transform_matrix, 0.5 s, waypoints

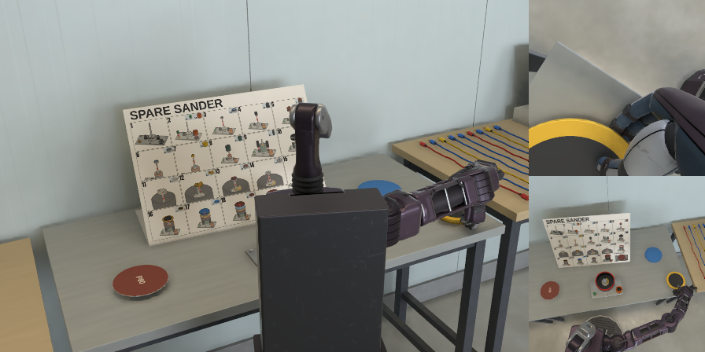R 518 -563 27, 76 13 -63, -62 -11 -78, 14, tips 13 26 104, 20 54 105, 5 53 105, -9 33 55, -18 33 50. Base. Camera -1098 160 952, 91 -6 -42, -8 -100 -4
matrix: 0.172 -0.621 0.765 0.518 -0.985 -0.113 0.130 -0.563 0.006 -0.776 -0.631 0.027; gripper: 0.014; thumb: 0.013 0.026 0.104; index: 0.020 0.054 0.105; middle: 0.005 0.053 0.105; ring: -0.009 0.033 0.055; little: -0.018 0.033 0.050
base: 0.000 0.000 0.000

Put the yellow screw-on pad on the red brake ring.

matrix: 0.173 -0.613 0.771 0.518 -0.985 -0.111 0.133 -0.562 0.005 -0.782 -0.624 0.028; gripper: 0.012; thumb: 0.013 0.032 0.104; index: 0.020 0.057 0.105; middle: 0.005 0.054 0.105
